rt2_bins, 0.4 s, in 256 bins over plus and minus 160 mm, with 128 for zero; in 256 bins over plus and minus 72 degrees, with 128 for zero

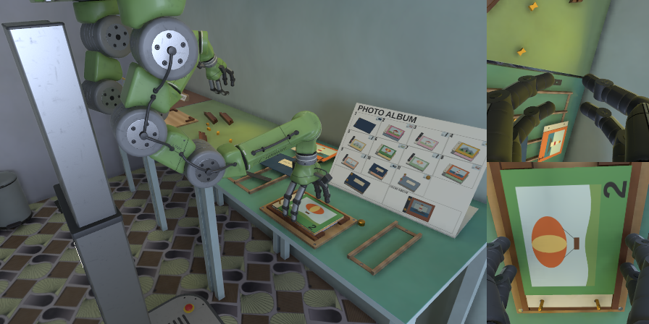R 432 -268 39, 1 -6 -100, -100 0 -1, 126, tips 18 -71 147, 18 71 147, -18 71 147, -18 -71 147. L 557 340 274, 55 23 -80, 77 23 59, 29, tips 18 23 146, 18 -23 146, -18 -22 146, -18 23 147. Base. Camera -175 -826 611, 50 73 -46, 81 -59 -5

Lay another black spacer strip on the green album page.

0 138 97 162 122 116 125 0 128 127 128 128 129 128 128 129 128 128 126 128 119 63 92 121 144 127 195 128 128 128 128 128 128 128 128 128 128 128 128 128 128 128
